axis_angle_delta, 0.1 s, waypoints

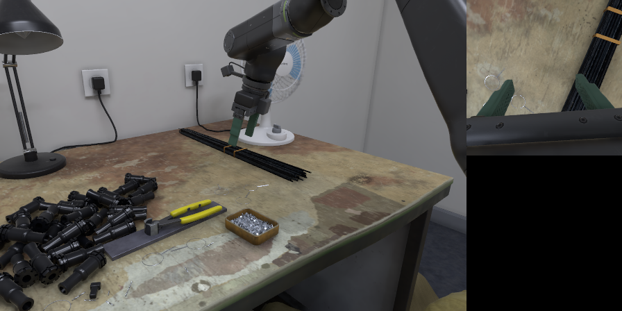R 430 -571 105, 24 -9 -97, -36 -93 0, 88. Camera 376 268 347, 8 -94 -33, -100 -9 1

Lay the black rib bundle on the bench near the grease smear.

position: -2.2 -6.8 -0.3; rotation: -0.13 -0.18 -0.98 16.6
